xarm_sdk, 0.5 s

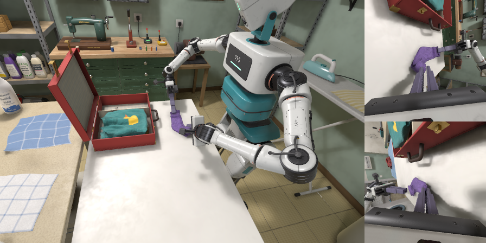R 389 -133 26, 2 83 -56, -19 -54 -82, 4. L 351 47 53, -2 -82 -57, -2 -57 82, 10. Base. Camera 618 729 681, -24 -74 -63, -96 26 7
right.set_servo_cartesian([389.4, -132.6, 26.1, -124.2, 8.3, -7.1])
right.set_gripper_position(27)
left.set_servo_cartesian([350.8, 46.7, 52.6, 125.0, 0.0, -1.5])
left.set_gripper_position(67)
base.move(0.0, 0.0, 0.0)

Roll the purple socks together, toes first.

right.set_servo_cartesian([389.5, -132.6, 26.2, -124.1, 8.3, -7.1])
right.set_gripper_position(0)
left.set_servo_cartesian([350.4, 44.1, 32.1, 125.3, -0.1, -1.4])
left.set_gripper_position(7)
base.move(-0.1, 0.0, 0.0)
